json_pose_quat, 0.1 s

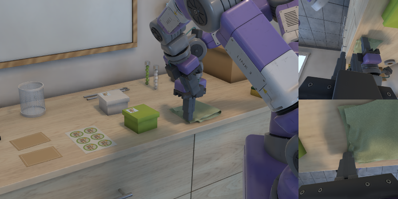R 325 -391 23, 2 3 -100, -67 -74 -4, 0. L 307 -280 161, -27 -42 -87, 74 -66 9, 16. Camera 208 827 581, 18 -91 -38, -98 -20 1
{"right": {"position": [0.325, -0.391, 0.023], "rotation": [0.019, -0.933, 0.358, -0.004], "gripper": 0.000}, "left": {"position": [0.307, -0.280, 0.161], "rotation": [0.144, 0.886, 0.384, -0.215], "gripper": 0.016}}

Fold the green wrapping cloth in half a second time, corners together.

{"right": {"position": [0.329, -0.391, 0.051], "rotation": [0.020, -0.934, 0.358, -0.004], "gripper": 0.025}}
